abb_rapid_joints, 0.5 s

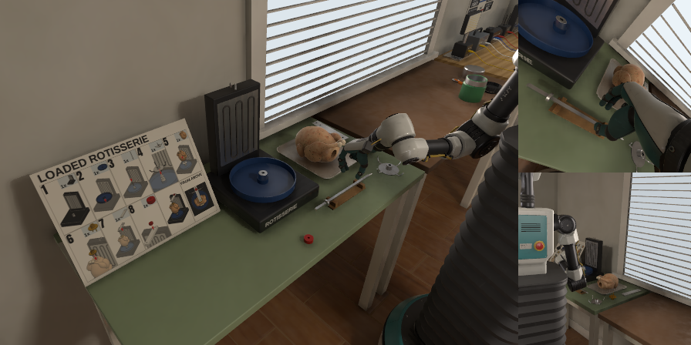R joints -3 13 108 -23 -94 72, 361 -392 913, 0 0 -100, 28 -96 0, 35, tips 15 22 124, 23 72 126, 6 72 126, -10 40 66, -21 39 60. Torso joints 459. Base. Camera 1029 346 1609, -34 -73 -60, -91 42 1
MoveAbsJ [-3.0,13.3,107.7,-22.6,-94.2,71.7], vmax, fine, tool0;
g_MoveTo 35.0;
Set_thumb [15.0,21.8,124.5];
Set_index [23.5,71.8,125.7];
Set_middle [5.9,71.7,125.6];
Set_ring [-10.1,40.3,66.3];
Set_little [-21.5,38.9,59.9];
Set_torso [459.3];
Set_base [0.0,0.0,0.0];

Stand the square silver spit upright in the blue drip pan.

MoveAbsJ [-1.2,10.6,101.6,-25.1,-89.8,72.5], vmax, fine, tool0;
g_MoveTo 35.3;
Set_thumb [15.1,21.5,124.5];
Set_index [23.6,71.6,125.5];
Set_middle [5.8,71.4,125.4];
Set_ring [-10.2,40.3,66.5];
Set_little [-21.2,39.3,59.7];
Set_base [-0.1,0.0,0.0];
